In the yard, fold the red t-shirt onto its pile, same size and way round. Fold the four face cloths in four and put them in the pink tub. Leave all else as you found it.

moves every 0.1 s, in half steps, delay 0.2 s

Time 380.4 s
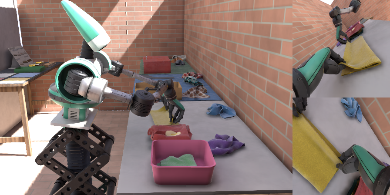C515 R535640636475596491590527533000t517537624i525551626m506551625r487552622l471555610e492588553 L530639695517585450474553581000t518457624i524445627m505449624r487447622l471446610e444579730

Rt499494500i499506499m499507500r501505499l502504499 Lt499508500i498492498l501495499
Rt500499500i500501500 Lt500501500i500499500m500495501r500498500
Rt501500500r500502500l501504499 Lt500501500i501500500m500499500r500497500l500495500
R505494497t500494500i501505500m500506500r500507500l500507500 L503496510503498501500t500504500i501498501m500498500r500494500l500494500
R515488495501500497500t500491500i500509500m500510500r500510500l500510500 L508492521507496501500t500504500m500497500
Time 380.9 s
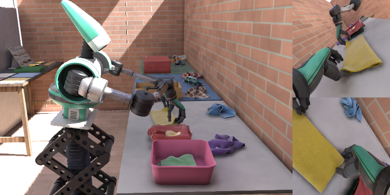C515 R535640636474596491590527533032t515524624i520571625m504570625r488570621l473571610e492588553 L531638696517586452472550582034t515477624i520428625m504428625r488431622l472429609e443578730

R522482496502500495500t500492500i500508500r500508500 L512486530511492504500r500497500
R522478496503500492500e505484493 L514482533512490505500
R514474497503496492500 L516478532513486505500
R503472501504490489500 L518474527513482505500
R492472506504482489500 L517468521514480506500
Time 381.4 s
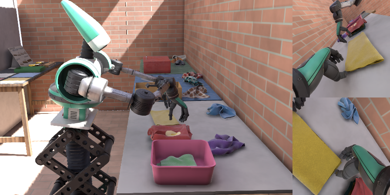C515 R539637635477597492591524533049t515515624i521579625m504579625r488580621l473581609e493587552 L533636702517590459467544583040t515481624i521426626m504426625r488425622l472423609e443577731

R488470508505474488500 L518464518512478507500
R486470511506468490500 L518462514512476507500
R484470512505464491500 L518462514510474506500
R484472512505464493500 L517460512510476506500
R485474514505466493500 L517460512510480506500
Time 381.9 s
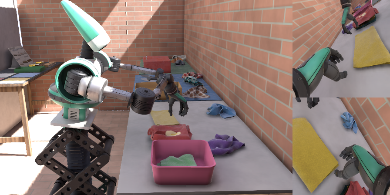C515 R538629637488599493585514550050t515515624i521579625m504580625r488580621l473582609e494585548 L538629708517595473449532580040t515481624i521426626m504426625r488425622l472423609e440572732

R485476514506468495500 L517460512507480505500
R486474516508470494500 L517460512507482505500
R485476519508470494500 L516460510507482505500
R483478519506470495500 L515458508507484505500
R482478522505470497500e503492501 L516456510505484506500
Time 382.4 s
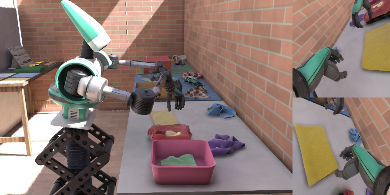C515 R535623641496600496567506574050t515515624i521579625m504580625r488580621l473582609e494584544 L542619712516597483433523571040t515481624i521426626m504426625r488425622l472423609e438568733

R483478524505470497500e504490505 L516456510505484506500
R485480523505472497500 L515458508504486505500
R485482523505476497500 L513462505504488503500
R487486520505480497500 L511468504502490504500
R491490513504486498500 L508476503501494502500
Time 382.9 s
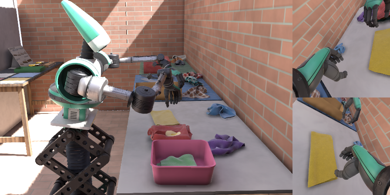C515 R530617646501600500545500589050t515515624i521579625m504580625r488580621l473582609e494582545 L546608714513599490423516561040t515481624i521426626m504426625r488425622l472423609e440567733

R495496507503492501500 L504486503
R497498504 L500492500502498499500
L500498500
L500500500500500500500
L500500500
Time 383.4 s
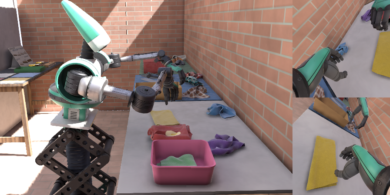C515 R528615650501600503534497594050t515515624i521579625m504580625r488580621l473582609e494583547 L548602715512599492419515557040t515481624i521426626m504426625r488425622l472423609e441567733

Rt500499500l500501500
R495506509500492500500t500494500i500505500m500505500r500505500l500505500
R488514521500480500500
R483526533500470500500t500496500
R481536538500464500500
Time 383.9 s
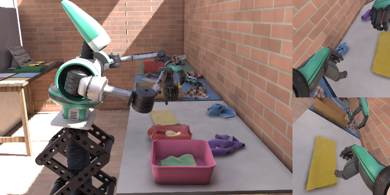C515 R528615650501600503533496594052t515513624i521580625m504581625r488581621l473584609e494583547 L548602715512599492419515557040t515481624i521426626m504426625r488425622l472423609e441567733

R481544538500464500500
R483548537500466500500
R484552532500472500500
R486554527502478499500e494502529
R489554519502484499500e500492518
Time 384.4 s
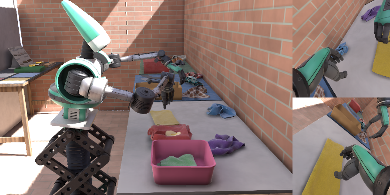C515 R524625660500600503503497600060t515509624i521584625m504584625r488585621l473587609e493587558 L548602715512599492419515557040t515481624i521426626m504426625r488425622l472423609e441567733

R495548512501490497500e501492515
R496542506500494500500e499500512
R500532504e498500510
R499520503500498500500e500500504
hold
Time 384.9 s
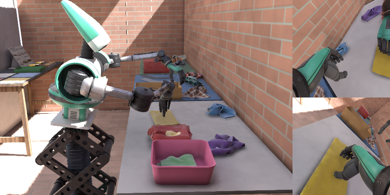C515 R521638664500600503490497599060t515509624i521584625m504585625r488585621l473587609e492587564 L548602715512599492419515557040t515481624i521426626m504426625r488425622l472423609e441566732

hold
hold
R500504500
R500506500
R500508500
